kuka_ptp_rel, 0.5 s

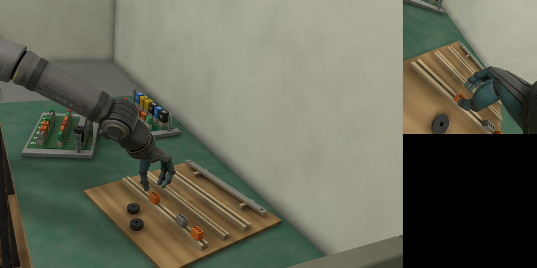R joints 60 50 36 77 3 35 -55, 553 -257 67, 0 0 -100, 98 21 0, 29, tips 13 19 104, 21 60 105, 5 61 105. Torso joints 502. Base. Camera 190 -1078 590, 46 80 -39, 88 -46 11

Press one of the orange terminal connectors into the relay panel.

PTP_REL {A1 0.04, A2 0.23, A3 0.06, A4 -0.08, A5 0.11, A6 0.09, A7 -0.20}
